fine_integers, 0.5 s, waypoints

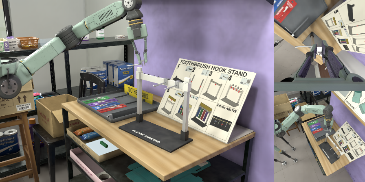R 791 -207 1133, 12 -17 -98, 85 -50 19, 14. Base. Camera 221 -1261 1350, 44 85 -29, 89 -46 0
79131,-20698,113321,25515,14508,385,1405,0,0,0

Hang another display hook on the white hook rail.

79301,-26050,115743,22273,18944,-318,24,-1,2,0
